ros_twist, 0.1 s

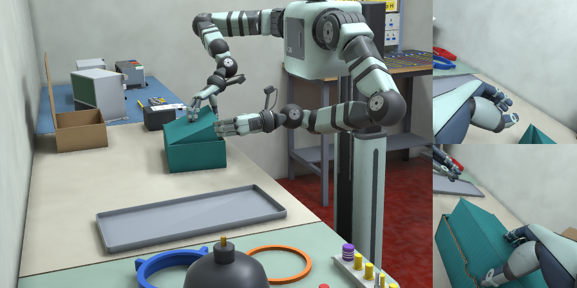R 432 -16 120, 12 31 -94, 94 26 20, 75, tips 13 -2 105, 18 84 106, 4 87 105, -10 83 102. L 444 195 156, 71 -68 -17, -70 -71 -8, 14, tips 13 -26 104, 17 -53 105, 3 -52 105, -10 -53 102. Base. Camera 824 1569 537, -25 -92 -29, -96 27 -5

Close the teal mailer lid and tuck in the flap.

right_twist: {linear: {x: -0.030, y: 0.031, z: -0.014}, angular: {x: -0.12, y: 0.38, z: 0.00}}
right_gripper: {position: 0.068}
right_thumb: {thumb_x: 0.000, thumb_y: 0.000, thumb_z: 0.000}
right_index: {index_x: 0.000, index_y: 0.000, index_z: 0.000}
right_middle: {middle_x: 0.000, middle_y: 0.000, middle_z: 0.000}
right_ring: {ring_x: 0.001, ring_y: 0.016, ring_z: -0.006}
left_twist: {linear: {x: 0.000, y: 0.000, z: 0.000}, angular: {x: 0.00, y: 0.00, z: 0.00}}
left_gripper: {position: 0.014}
left_thumb: {thumb_x: 0.000, thumb_y: 0.000, thumb_z: 0.000}
left_index: {index_x: 0.000, index_y: 0.000, index_z: 0.000}
left_middle: {middle_x: 0.000, middle_y: 0.000, middle_z: 0.000}
left_ring: {ring_x: 0.000, ring_y: 0.000, ring_z: 0.000}
cmd_vel: {linear: {x: 0.000, y: 0.000}, angular: {z: 0.00}}
